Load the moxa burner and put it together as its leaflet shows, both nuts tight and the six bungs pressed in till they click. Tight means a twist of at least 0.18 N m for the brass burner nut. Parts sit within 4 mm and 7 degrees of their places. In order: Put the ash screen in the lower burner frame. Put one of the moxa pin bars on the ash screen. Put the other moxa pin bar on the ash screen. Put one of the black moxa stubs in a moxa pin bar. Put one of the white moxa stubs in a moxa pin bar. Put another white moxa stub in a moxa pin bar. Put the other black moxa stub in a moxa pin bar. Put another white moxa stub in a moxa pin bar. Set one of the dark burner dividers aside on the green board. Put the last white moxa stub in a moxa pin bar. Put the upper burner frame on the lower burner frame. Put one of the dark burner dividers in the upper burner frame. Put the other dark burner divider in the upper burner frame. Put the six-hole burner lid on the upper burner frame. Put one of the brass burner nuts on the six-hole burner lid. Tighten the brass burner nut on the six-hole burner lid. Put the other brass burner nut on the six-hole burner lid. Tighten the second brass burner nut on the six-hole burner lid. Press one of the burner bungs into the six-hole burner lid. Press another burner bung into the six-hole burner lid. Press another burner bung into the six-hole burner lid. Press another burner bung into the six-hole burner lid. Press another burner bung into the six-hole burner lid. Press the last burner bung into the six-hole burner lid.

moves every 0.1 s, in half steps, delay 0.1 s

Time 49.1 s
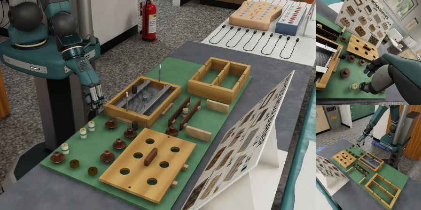C532 R454638471501600500558500418027t515526625i524568625m507568625e399521541

R479554475498506501500
R489534489
hold
R498500499500500500500
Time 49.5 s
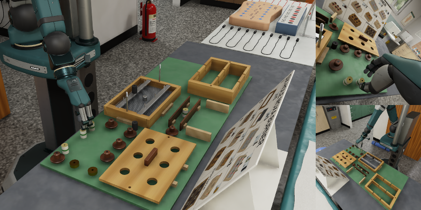C532 R449649464500600500552500415027t515526625i524568625m507568625e403525531

hold
hold
hold
hold
R498522501
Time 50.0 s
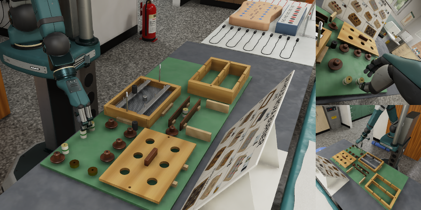C532 R448649464500600500552500415027t515526625i524568625m507568625e403525531

R498544501
R500544500
R500528500
R498512501
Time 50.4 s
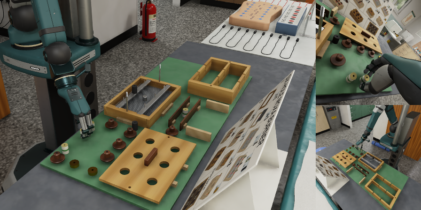C532 R448656464500600500552500415027t515526625i524568625m507568625e406528526

R500504500
hold
R500500500t500506500i500495500m500495500
hold
Rt500506500i500494500m500495500
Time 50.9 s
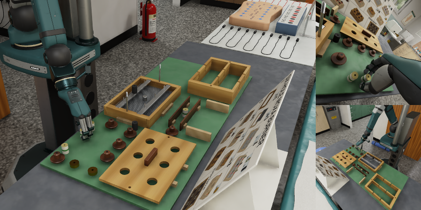C532 R448657464500600500552500415025t515527625i524567626m507567625e406529525

Rt500505500i500494500m500495500
Rt500505500i500494500m500495500
Rt500505500i499494500m500495500
Rt500502499i499498499m500499499
